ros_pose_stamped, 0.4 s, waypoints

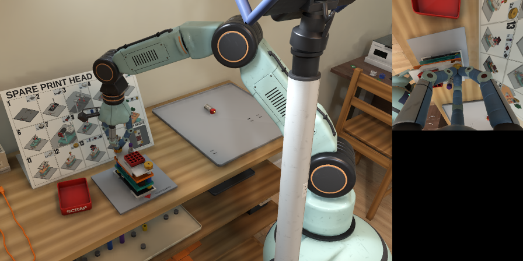R 477 303 130, 0 0 -100, 74 -67 0, 4, tips 0 -10 146, 8 5 146, -9 5 147. Base. Camera -354 725 826, 61 -54 -57, -63 -77 6
pose: {position: {x: 0.4765, y: 0.3034, z: 0.1304}, orientation: {x: 0.914, y: 0.405, z: -0.001, w: 0.001}}
gripper: {position: 0.0039}
thumb: {thumb_x: 0.0000, thumb_y: -0.0099, thumb_z: 0.1464}
index: {index_x: 0.0085, index_y: 0.0051, index_z: 0.1464}
middle: {middle_x: -0.0088, middle_y: 0.0049, middle_z: 0.1471}
base: {forward: 0.0000, left: 0.0000, turn_left: 0.000}

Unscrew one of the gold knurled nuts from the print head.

pose: {position: {x: 0.4762, y: 0.3035, z: 0.1211}, orientation: {x: 0.794, y: 0.608, z: 0.001, w: 0.001}}
gripper: {position: 0.0041}
thumb: {thumb_x: 0.0000, thumb_y: -0.0098, thumb_z: 0.1468}
index: {index_x: 0.0091, index_y: 0.0044, index_z: 0.1469}
middle: {middle_x: -0.0087, middle_y: 0.0048, middle_z: 0.1472}
base: {forward: 0.0002, left: 0.0000, turn_left: 0.000}
